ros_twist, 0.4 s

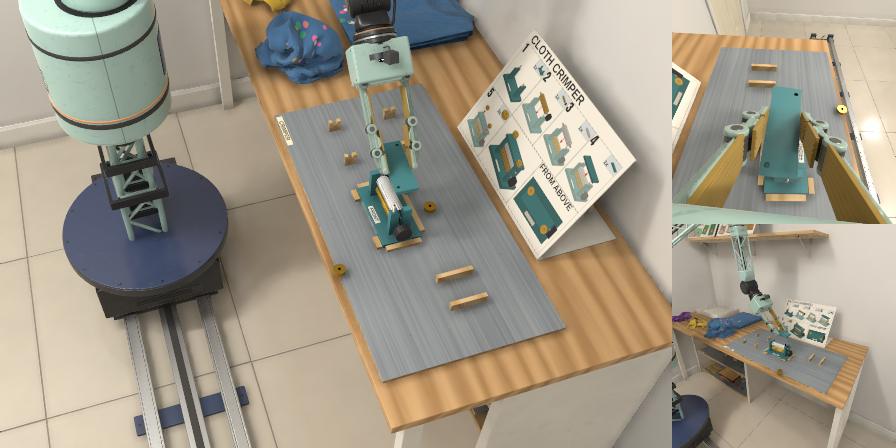R 512 -603 171, -5 -72 -69, -99 12 -5, 47. Base. Camera -24 -1633 1385, 23 58 -78, 94 -35 2

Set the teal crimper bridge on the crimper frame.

twist: {linear: {x: -0.022, y: -0.004, z: -0.030}, angular: {x: 0.03, y: 0.10, z: 0.17}}
gripper: {position: 0.037}
cmd_vel: {linear: {x: 0.000, y: 0.000}, angular: {z: 0.000}}
